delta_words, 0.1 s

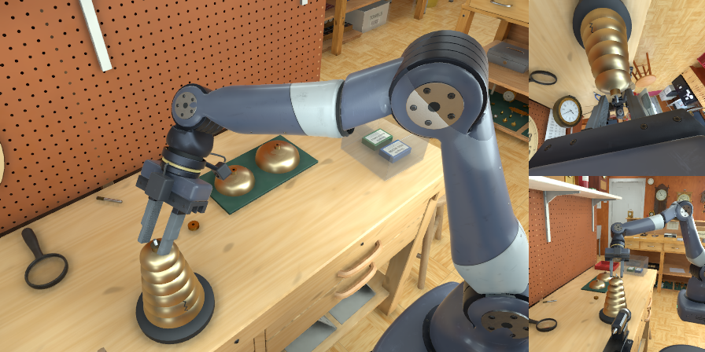R -187 509 406, -37 77 -53, 83 1 -56, 34. Base. Camera 715, -2 67 74, 100 2 0

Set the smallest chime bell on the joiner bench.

R right 0 close 34 B500500500
